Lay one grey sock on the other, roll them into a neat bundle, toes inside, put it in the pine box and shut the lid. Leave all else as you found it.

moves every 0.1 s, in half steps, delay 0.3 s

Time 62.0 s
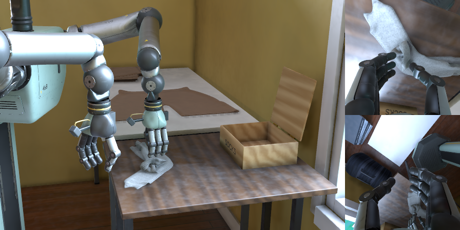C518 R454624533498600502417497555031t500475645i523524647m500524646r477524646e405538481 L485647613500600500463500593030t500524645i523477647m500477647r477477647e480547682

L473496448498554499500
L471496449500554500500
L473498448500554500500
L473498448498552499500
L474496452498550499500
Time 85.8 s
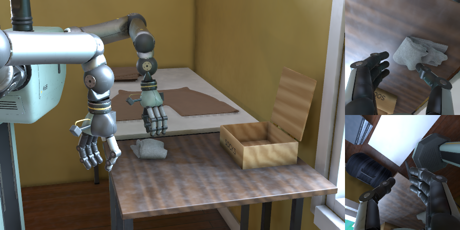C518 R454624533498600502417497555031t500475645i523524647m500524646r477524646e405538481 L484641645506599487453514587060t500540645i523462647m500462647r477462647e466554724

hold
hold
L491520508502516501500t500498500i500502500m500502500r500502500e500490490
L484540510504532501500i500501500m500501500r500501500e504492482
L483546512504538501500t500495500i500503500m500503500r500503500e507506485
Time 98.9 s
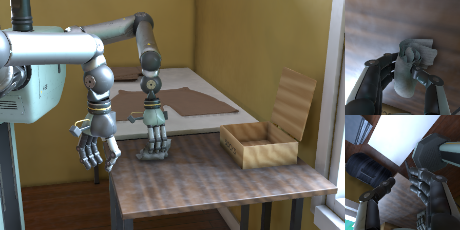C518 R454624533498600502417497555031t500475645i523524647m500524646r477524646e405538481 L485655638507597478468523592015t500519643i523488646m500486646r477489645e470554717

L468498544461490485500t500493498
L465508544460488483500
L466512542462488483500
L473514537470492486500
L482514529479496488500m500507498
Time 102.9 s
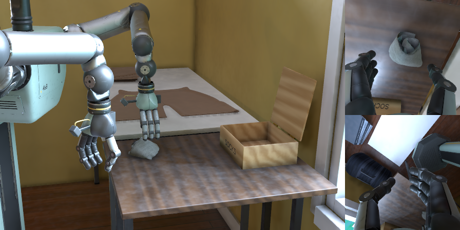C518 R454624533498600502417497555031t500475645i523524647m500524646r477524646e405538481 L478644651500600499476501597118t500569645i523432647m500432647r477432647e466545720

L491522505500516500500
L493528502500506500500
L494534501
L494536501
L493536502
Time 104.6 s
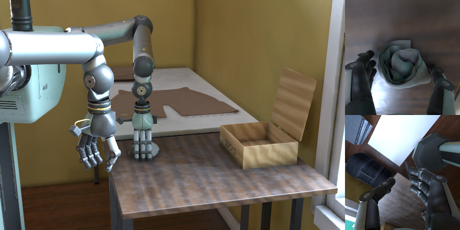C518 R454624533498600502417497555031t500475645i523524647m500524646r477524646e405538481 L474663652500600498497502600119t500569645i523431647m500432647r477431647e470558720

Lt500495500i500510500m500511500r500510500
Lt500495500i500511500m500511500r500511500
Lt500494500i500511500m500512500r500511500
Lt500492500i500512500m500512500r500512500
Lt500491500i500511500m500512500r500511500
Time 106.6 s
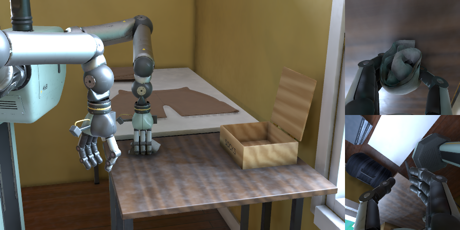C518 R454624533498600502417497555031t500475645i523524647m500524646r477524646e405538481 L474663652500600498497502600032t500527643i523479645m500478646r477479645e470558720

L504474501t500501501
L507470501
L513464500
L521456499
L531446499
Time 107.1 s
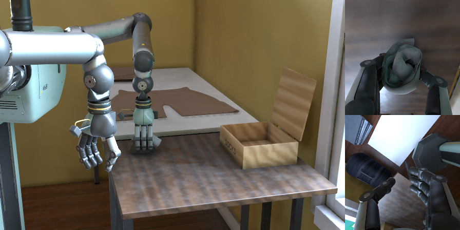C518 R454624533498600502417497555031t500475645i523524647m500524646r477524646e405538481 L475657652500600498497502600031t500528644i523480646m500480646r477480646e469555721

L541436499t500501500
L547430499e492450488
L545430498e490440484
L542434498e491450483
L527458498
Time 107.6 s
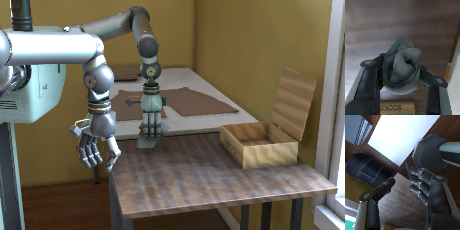C518 R454624533498600502417497555031t500475645i523524647m500524646r477524646e405538481 L484643652500600498497502600032t500529645i523480646m500480646r477481646e467549721

L510484500
hold
hold
hold
hold
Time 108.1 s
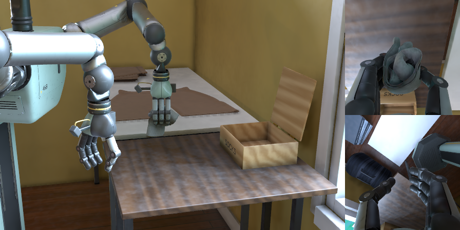C518 R454624533498600502417497555031t500475645i523524647m500524646r477524646e405538481 L492633651500600498497502600032t500530645i523480646m500480646r477481646e464539719

L497500500
hold
L498500499
hold
L497498500
hold
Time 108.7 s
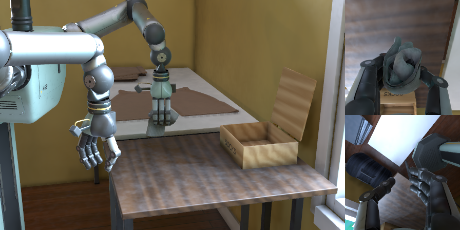C518 R454624533498600502417497555031t500475645i523524647m500524646r477524646e405538481 L492633651500600498497502600032t500530645i523480646m500480646r477481646e465539719

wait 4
B500500495
B500500481
B500500463
B500500449
B500500443
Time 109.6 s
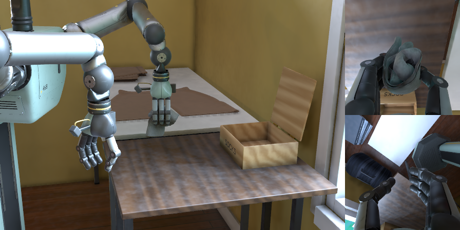C518 R453624533498600502417497556031t500475645i523524647m500524646r477524646e404538481 L492633651500600498497502600032t500530645i523480646m500480646r477481646e465539718

B501498446
B501497456
B502496474
hold
hold
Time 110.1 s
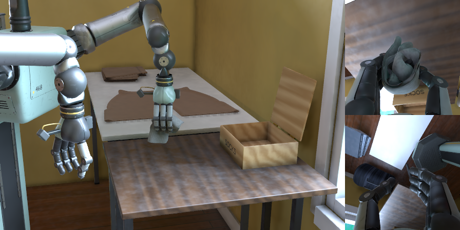C518 R437624522498600502428497569031t500475645i523524647m500524646r477524646e380538478 L495633631500600497514503599032t500530645i523480646m500480646r477481646e481539701

hold
hold
hold
hold
hold
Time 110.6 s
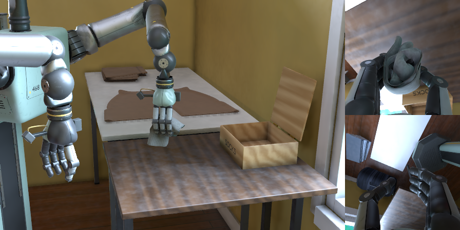C518 R432624518498600502431497573031t500475645i523524647m500524646r477524646e373539477 L495632625500600498519502598032t500530645i523480646m500480646r477481646e485539694

hold
L534492512497494498500 B500500500
L569480526492490497500
L583476537492488497500
L580476538492486497500
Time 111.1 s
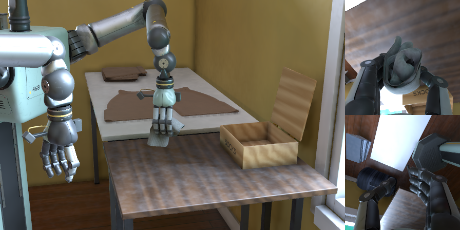C518 R432624518498600502431497573031t500475645i523524647m500524646r477524646e373539477 L495632624500600498519502598032t500530645i523480646m500480646r477481646e485539694

L581476533494486495500
L580478531494488495500e489500524
L582480532492488494500e489500520
L579484532492486494500
L579490532494486495500
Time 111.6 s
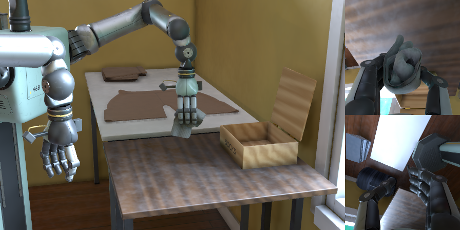C518 R432624518498600502431497573031t500475645i523524647m500524646r477524646e373539478 L515626633503600491508509599032t500530645i523480646m500480646r477481646e481540704

L581498533492486497500
L581502533492488497500
L578506534492488494500
L581506533492486494500
L579506532492486494500
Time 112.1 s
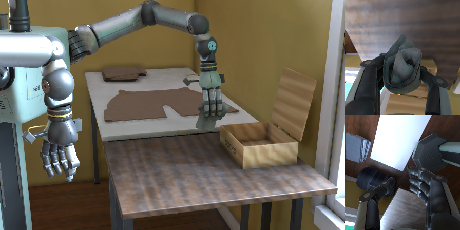C518 R432624518498600502431497573031t500475645i523524647m500524646r477524646e373539478 L539623643509598484495517598032t500530645i523480646m500480646r477481646e481541706

L573512530494486495500e512512484
L569520526494488495500e514516483
L559534522e516520477
L547548514500498497500
L541558509
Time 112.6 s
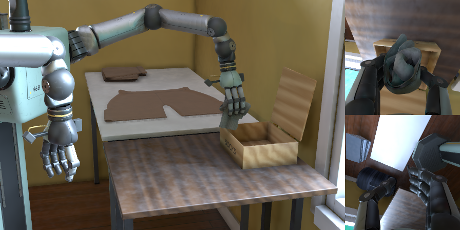C518 R432624518498600502431497573031t500475645i523524647m500524646r477524646e373539478 L558625651515597478485524596032t500530645i523480646m500480646r477481646e484545703

L535564507
L530564504
L527558498
L520548491e514542473
L514542486e511540473
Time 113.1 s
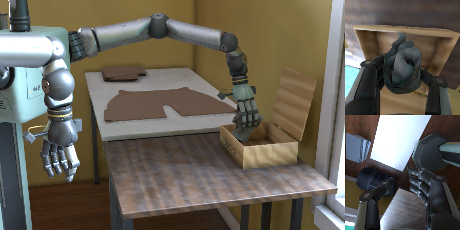C518 R432624518498600502431497573031t500475645i523524647m500524646r477524646e373539478 L572640656517596477482526595032t500530645i523480646m500480646r477481646e489553695

L508536481
L506532477
L504530472
L505528474
L504528475
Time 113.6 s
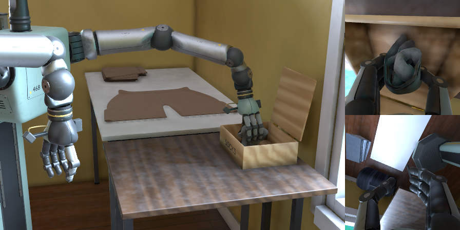C518 R432624518498600502431497573031t500475645i523524647m500524646r477524646e373539478 L577651653517596477482526595032t500530645i523480646m500480646r477481646e492563686

L505526478r500499500
L502516484t500506501i500492501m500492502r500492501
Lt500517501i500478502m500478502r500477502
Lt500524500i500472501m500471501r500472501
Lt500524500i500473499m500474499r500473499
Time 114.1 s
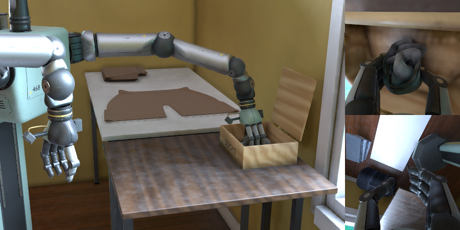C518 R432624518498600502431497573031t500475645i523524647m500524646r477524646e373539478 L578659647517596477482526595032t500530645i523480646m500480646r477481646e494569679

L499508502t500523498
Lt500520499
Lt500518498
Lt500516498r500499500
hold
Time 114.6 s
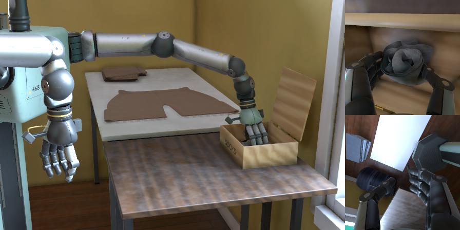C518 R432624518498600502431497573031t500475645i523524647m500524646r477524646e373538478 L578658646517596477483526595082t500549645i523449647m500449647r477449647e494569678

hold
Lt500509499
Lt500507499
Lt500506500
Lt500505500
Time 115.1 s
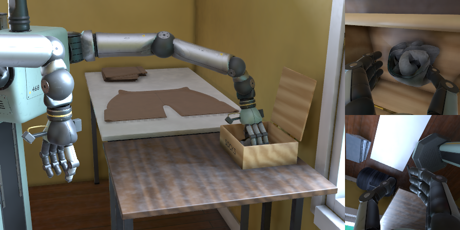C518 R432624518498600502431497573031t500475645i523524647m500524646r477524646e373538478 L578658646517596478483525595094t500559644i523447646m500447647r477447647e494568678

L498510503t500504500
L498498503t500503501
L499484502t500502501
L500468500t500500501
L500456497t500495501
L498452496t500494500
L498448499t500494500
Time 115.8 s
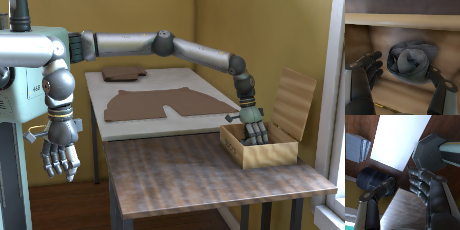C518 R432624518498600502431497572031t500475645i523524647m500524646r477524646e373539478 L578656647517596478482525595097t500562645i523447646m500447647r477447647e494567679

L500442500
L500438500
L500440500
L500440503500496500500t500499500i500502500m500502500r500502500
L502442507494480495500t500495500i500506500m500505500r500505500
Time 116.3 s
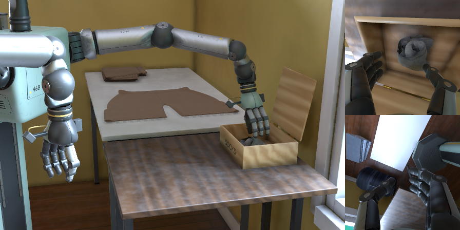C518 R432624518498600502431497573031t500475645i523524647m500524646r477524646e373539478 L578642647517596477482526595090t500556645i523447646m500447647r477447647e493560681

L504444514486462489500t500492500i500509500m500509500r500509500e476476588
L507442521481454485500t500489500i500511500m500511500r500511500
L507440521480454484500t500490500i500512500m500512500r500512500
L508442519481454482500i500512500m500512500r500512500
L509442517482454484500t500494500i500512500m500512500r500512500
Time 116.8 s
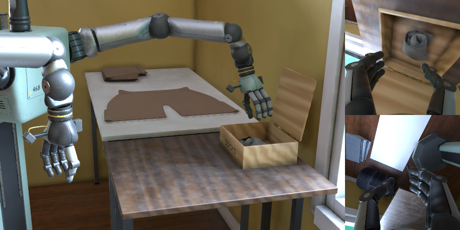C518 R432624518498600502431497573031t500475645i523524647m500524646r477524646e373539478 L579626649527593475466533588080t500551645i523453646m500453647r477453647e490552689

L512442520481454485500t500494500i500512500m500512500r500512500
L518442522481454485500t500492500i500505500m500505500r500505500
L527442527482452484500t500490500i500505500m500505500r500505500
L538442530481450482500t500488500i500503500m500503500r500504500e489490514
L545442530481450482500t500498500i500502500r500503500e496490502
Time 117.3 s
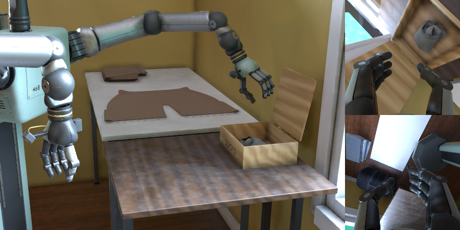C518 R432624518498600502431497573031t500475645i523524647m500524646r477524646e373539478 L583609655552582477440554559053t500541645i523470647m500470647r477470647e483551708

L549440531481450482500t500495499i500505499m500505499r500505499
L551440533481448482500t500498500i500501500m500501500r500501500
L548444530482452484500t500499500
L529466518489470489500t500495499i500501500m500501500r500501500
L509488505t500499500i500499500m500499500r500499500
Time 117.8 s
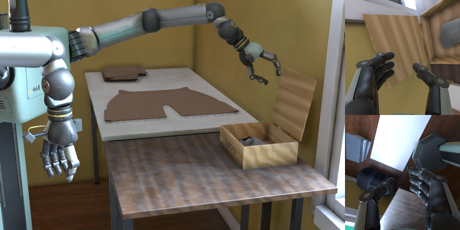C518 R432624518498600502431497573031t500475645i523524647m500524646r477524646e373539478 L595593664572569492432572517039t500532645i523474646m500475646r477475646e481549710

Li500500501m500499500r500500499
Lt500496500i500502500m500502500r500502500
Lt500498500i500499500m500499500r500499500
hold
L501500496m500499500
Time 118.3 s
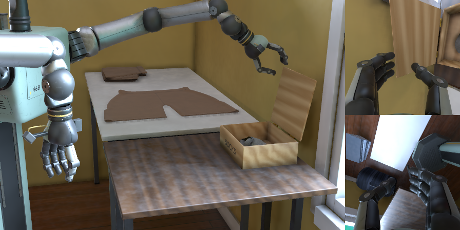C518 R432624518498600502431497573031t500475645i523524647m500524646r477524646e373539478 L600587668577564501436577499037t500529645i523475647m500474646r477475646e483548707

L502502491
L503502490
hold
L500500497
hold
hold
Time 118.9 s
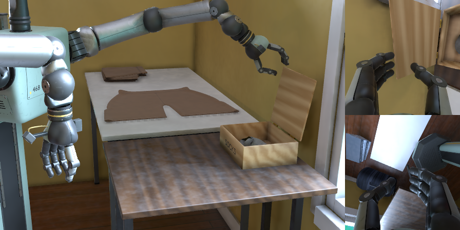C518 R432624518498600502431497573031t500475645i523524647m500524646r477524646e373539478 L601587667577564501436577499036t500527645i523474646m500474646r477474646e483548706

L512504504
L521510512
L526514515
L526512515
L523510513
L520512511
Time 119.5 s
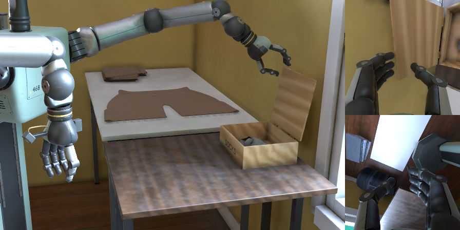C518 R432624518498600502431497573031t500475645i523524647m500524646r477524646e373539478 L603588669577564501436577500036t500527645i523474646m500474646r477474646e484549705

L513514506
L508514503
L503514500500500500500
L497516500
L481508495e492498519
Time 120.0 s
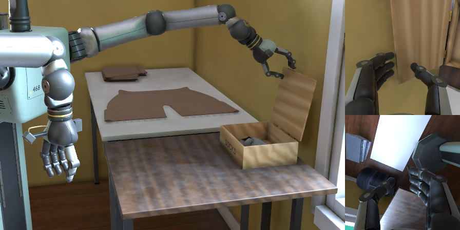C518 R432624518498600502431497573031t500475645i523524647m500524646r477524646e373539478 L609592672577564501436577499036t500527645i523474646m500474646r477474646e486551702

L466502491i500501500
L459500488r500501500
L457500489i500503500
L459504488m500502500r500502500
L459506488i500503500
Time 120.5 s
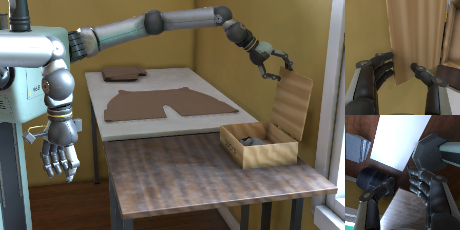C518 R432624518498600502431497573031t500475645i523524647m500524646r477524646e373539478 L605593672577564501436577499037t500527645i523472647m500473647r477473646e484551705

L460506489m500503500
L460506489r500503500
L466504491i500503499
L473498492r500503500
L475494490i500501500m500502500
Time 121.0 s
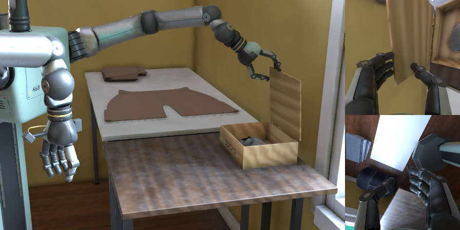C518 R432624518498600502431497573031t500475645i523524647m500524646r477524646e373539478 L593593669577564501436577499037t500527645i523473647m500473647r477473647e480551713

L475494490i500499500m500501500r500501500
L476506489500510497500m500499500r500499500
L478522485501520496500
L478532485499524494500
L480534484499526494500r500499500e468524544
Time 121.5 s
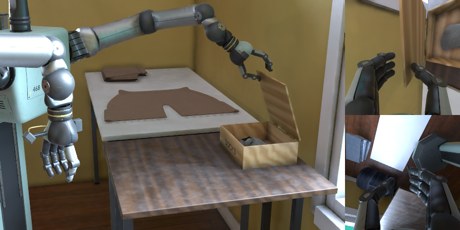C518 R432624518498600502431497572031t500475645i523524647m500524646r477524646e373539478 L586592667577564500436577500034t500528645i523475646m500476647r477476647e477552717

L468536485498522493500e464524545
L457536486497518490500
L452538487497516490500
L454538487499516492500
L459540488498514493500
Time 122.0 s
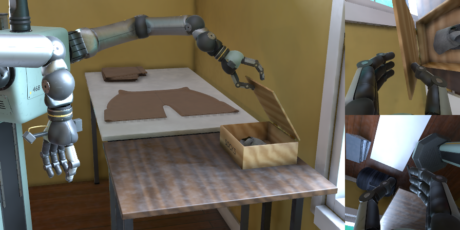C518 R432624518498600502431497573031t500475645i523524647m500524646r477524646e373539478 L580600664579560485441580511036t500528645i523475646m500474647r477474647e470557728

L465542490497514495500
L463544491498516496500t500500501
L463544491498514496500
L469542491498510493500
L472542490498508493500
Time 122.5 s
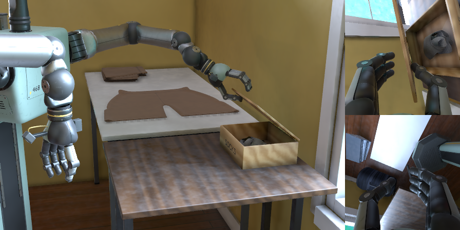C518 R432624518498600502431497573031t500475645i523524647m500524646r477524646e373539478 L566611661580553471450585518036t500528645i523474646m500474647r477474647e460565738

L472544493498508493500
L473544492498506493500t500499499
L479540494498504496500
L484536495t500498499
L487536494
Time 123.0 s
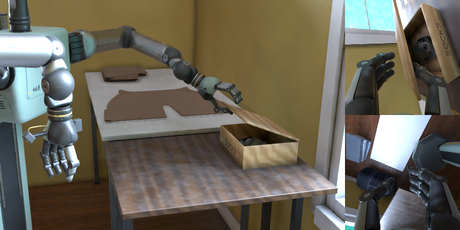C518 R432624518498600502431497573031t500475645i523524647m500524646r477524646e373539478 L558623659580548463456588520037t500529646i523474646m500474647r477474647e453570743

L487536494
L488532496
L491528495
L494528495
L494526495
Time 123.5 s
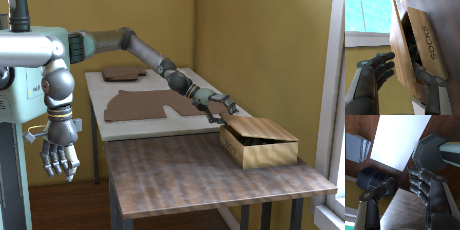C518 R432624518498600502431497573031t500475645i523524647m500524646r477524646e373539478 L553633658580547462458588520036t500528645i523474646m500474647r477474647e452572743

L495526496
L497526498
L497532498
L494534495t500506502
L478526498t500511503
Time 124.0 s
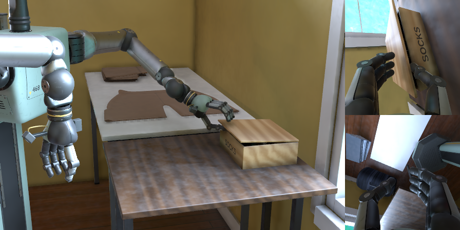C518 R432624518498600502431497573031t500475645i523524647m500524646r477524646e373539478 L551639658580547462458589520031t500523644i523474646m500474647r477474647e453574743

L460514502t500515505
L455486502t500507502
L452476503t500502500
L459468506t500499500
L467458510
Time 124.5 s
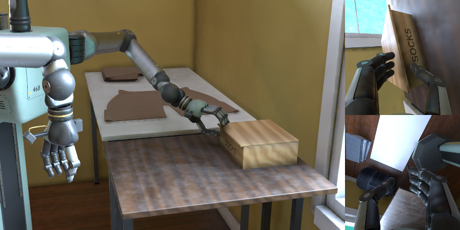C518 R432624518498600502431497573031t500475645i523524647m500524646r477524646e373539478 L545643658580547462457588520036t500528645i523474646m500474647r477474647e451575744

L473450509t500499500
L477448507
L488466503e464504513
L497488500
hold
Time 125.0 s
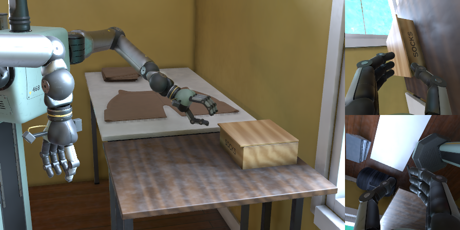C518 R432624518498600502431497573031t500475645i523524647m500524646r477524646e373539478 L535632661580547462458588520036t500528645i523474646m500474647r477474647e439573749

hold
hold
hold
hold
hold
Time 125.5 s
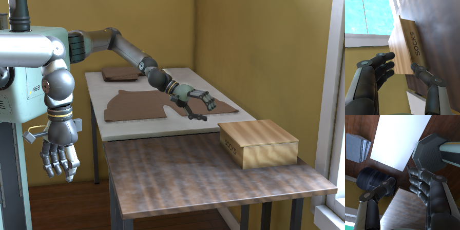C518 R432624518498600502431497573031t500475645i523524647m500524646r477524646e373539478 L534629662580547462458588520036t500528645i523474646m500474647r477474647e435573751

hold
hold
hold
hold
hold
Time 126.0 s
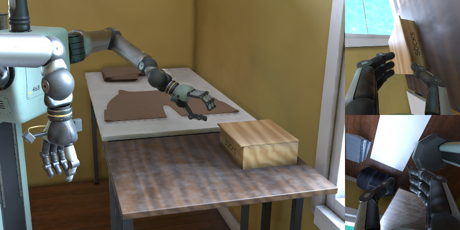C518 R432624518498600502431497573031t500475645i523524647m500524646r477524646e373539478 L534629662580547462458588520036t500528645i523474646m500474647r477474647e436573751

hold
hold
hold
hold
hold
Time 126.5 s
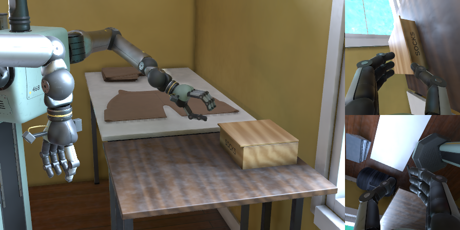C518 R432624518498600502431497573031t500475645i523524647m500524646r477524646e373539478 L534629662580547462458588520036t500528645i523474646m500474647r477474647e436573751

done
